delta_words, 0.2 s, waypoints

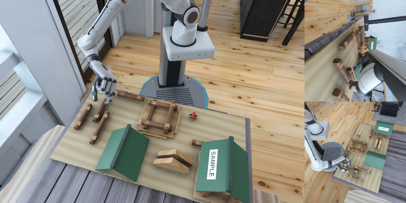R -264 792 663, -26 67 -70, 94 0 -34, 23, tips 21 35 176, 22 98 178, 9 62 105, -14 57 94, -30 56 84. Base. Camera 872, 0 77 64, 100 0 0

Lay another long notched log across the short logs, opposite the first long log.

R left 1 down 9 near 3 tipnear 2 ccw 3 tipleft 1 close 1t500500500i500499500m500500500r500500500l500500500 B500500500
